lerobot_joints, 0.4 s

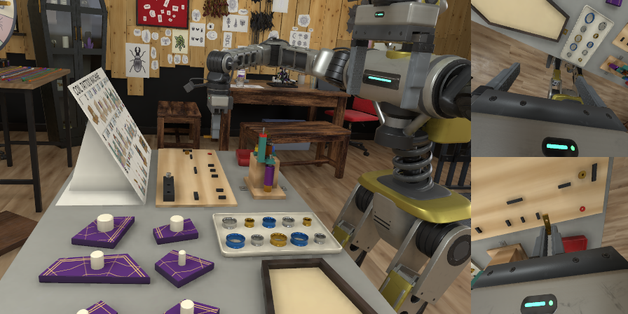R joints 109 76 -113 114 -88 84 -132, 381 -350 102, 1 0 -100, -18 -98 0, 9. L joints 131 60 -95 114 122 -109 59, 328 251 320, 0 0 -100, 0 -100 0, 110. Torso joints 402. Base. Camera 728 706 383, -35 -89 -30, -94 35 7
{"right_j1.pos": 109.0, "right_j2.pos": 75.6, "right_j3.pos": -112.7, "right_j4.pos": 113.8, "right_j5.pos": -87.8, "right_j6.pos": 84.2, "right_j7.pos": -132.4, "right_grip.pos": 8, "left_j1.pos": 131.3, "left_j2.pos": 60.5, "left_j3.pos": -94.7, "left_j4.pos": 114.3, "left_j5.pos": 122.4, "left_j6.pos": -109.4, "left_j7.pos": 58.6, "left_grip.pos": 100, "t1.pos": 401.9, "forward.pos": 0.0, "left.pos": 0.0, "turn_left.pos": 0.0}

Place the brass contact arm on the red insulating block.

{"right_j1.pos": 113.3, "right_j2.pos": 66.9, "right_j3.pos": -109.0, "right_j4.pos": 124.0, "right_j5.pos": -81.1, "right_j6.pos": 87.2, "right_j7.pos": -113.7, "right_grip.pos": 0, "left_j1.pos": 131.4, "left_j2.pos": 60.5, "left_j3.pos": -94.7, "left_j4.pos": 114.2, "left_j5.pos": 122.5, "left_j6.pos": -109.5, "left_j7.pos": 58.6, "left_grip.pos": 100, "t1.pos": 401.0, "forward.pos": -0.1, "left.pos": 0.0, "turn_left.pos": 0.0}
